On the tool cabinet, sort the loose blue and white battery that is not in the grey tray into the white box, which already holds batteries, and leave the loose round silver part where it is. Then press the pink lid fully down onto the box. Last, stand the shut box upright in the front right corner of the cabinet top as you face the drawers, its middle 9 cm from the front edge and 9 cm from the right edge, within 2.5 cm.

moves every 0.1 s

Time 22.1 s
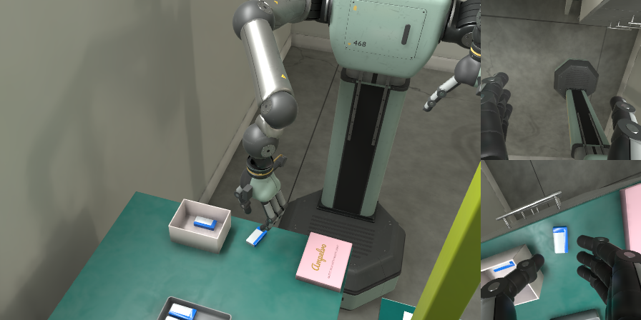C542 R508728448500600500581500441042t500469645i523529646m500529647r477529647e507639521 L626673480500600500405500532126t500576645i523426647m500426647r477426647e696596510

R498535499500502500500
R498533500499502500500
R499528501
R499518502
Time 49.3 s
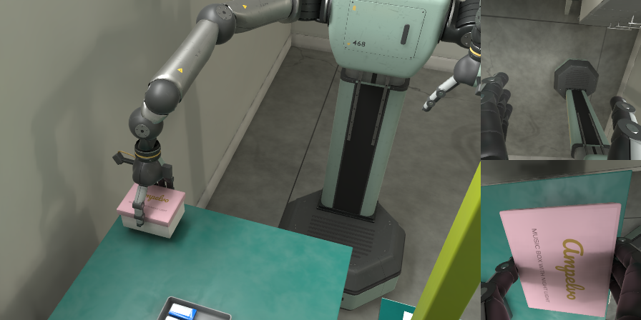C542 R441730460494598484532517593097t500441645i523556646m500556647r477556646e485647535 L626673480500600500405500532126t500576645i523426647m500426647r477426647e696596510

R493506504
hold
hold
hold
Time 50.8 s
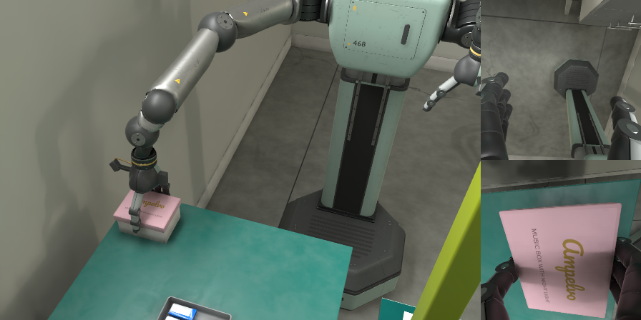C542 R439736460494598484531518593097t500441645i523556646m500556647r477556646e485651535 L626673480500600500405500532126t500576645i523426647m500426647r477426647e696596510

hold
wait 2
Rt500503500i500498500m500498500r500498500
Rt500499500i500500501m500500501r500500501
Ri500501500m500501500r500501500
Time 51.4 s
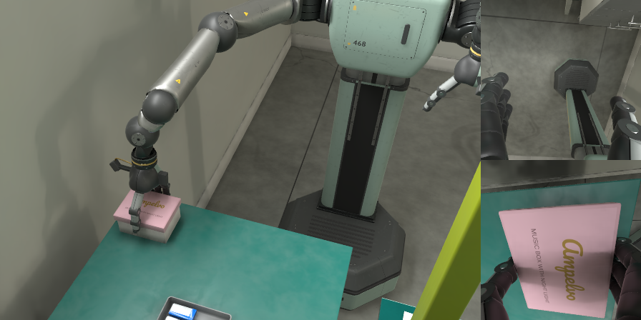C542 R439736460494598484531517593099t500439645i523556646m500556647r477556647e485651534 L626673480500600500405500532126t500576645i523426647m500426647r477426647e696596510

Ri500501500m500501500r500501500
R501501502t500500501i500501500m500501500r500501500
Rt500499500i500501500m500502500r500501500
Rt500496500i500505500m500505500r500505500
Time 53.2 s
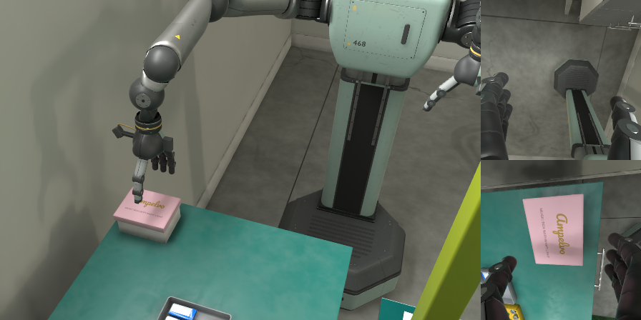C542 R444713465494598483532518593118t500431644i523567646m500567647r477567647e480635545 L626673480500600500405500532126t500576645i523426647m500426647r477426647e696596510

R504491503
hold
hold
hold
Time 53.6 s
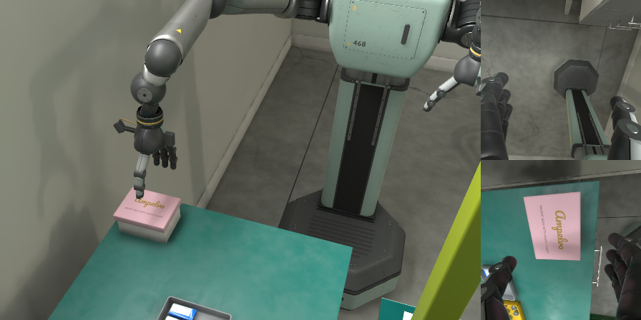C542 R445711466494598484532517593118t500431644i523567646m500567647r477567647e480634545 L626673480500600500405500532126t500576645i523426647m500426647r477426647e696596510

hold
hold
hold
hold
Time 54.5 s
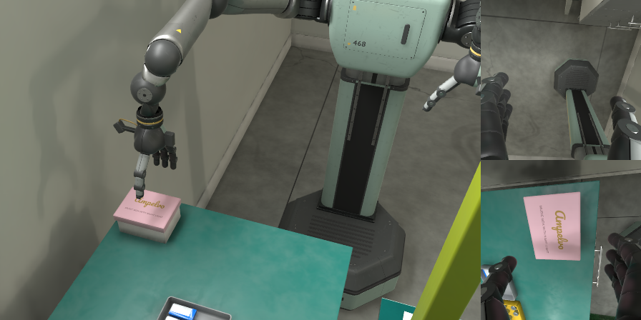C542 R445711466494598484532517593118t500431644i523567646m500567647r477567647e480634545 L626673480500600500405500532126t500576645i523426647m500426647r477426647e696596510

done
